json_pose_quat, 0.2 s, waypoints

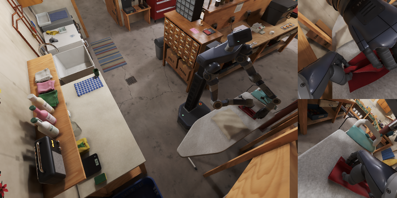R 422 137 45, 0 1 -100, 0 100 1, 31, tips 16 28 123, 21 74 125, 4 74 125, -13 72 122, -28 74 109. L 557 126 43, 0 -3 -100, -1 100 -3, 9, tips 15 -31 123, 16 -67 124, 7 -44 68, -9 -40 60, -21 -40 54. Base. Camera 575 -1147 1467, -48 28 -83, 54 84 -4
{"right": {"position": [0.422, 0.137, 0.045], "rotation": [0.000, 0.002, -1.000, -0.003], "gripper": 0.031, "thumb": [0.016, 0.028, 0.123], "index": [0.021, 0.074, 0.125], "middle": [0.004, 0.074, 0.125], "ring": [-0.013, 0.072, 0.122], "little": [-0.028, 0.074, 0.109]}, "left": {"position": [0.557, 0.126, 0.043], "rotation": [0.001, -0.004, 1.000, -0.016], "gripper": 0.009, "thumb": [0.015, -0.031, 0.123], "index": [0.016, -0.067, 0.124], "middle": [0.007, -0.044, 0.068], "ring": [-0.009, -0.040, 0.060], "little": [-0.021, -0.040, 0.054]}, "base": [0.000, 0.000, 0.000]}

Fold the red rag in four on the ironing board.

{"right": {"position": [0.422, 0.136, 0.042], "rotation": [0.000, 0.002, -1.000, 0.001], "gripper": 0.033, "thumb": [0.016, 0.024, 0.124], "index": [0.021, 0.072, 0.125], "middle": [0.004, 0.072, 0.125], "ring": [-0.013, 0.068, 0.122], "little": [-0.028, 0.071, 0.109]}, "left": {"position": [0.557, 0.125, 0.042], "rotation": [0.001, -0.004, 1.000, -0.017], "gripper": 0.010, "index": [0.015, -0.068, 0.125], "middle": [0.007, -0.044, 0.069], "ring": [-0.010, -0.041, 0.061], "little": [-0.021, -0.040, 0.056]}}
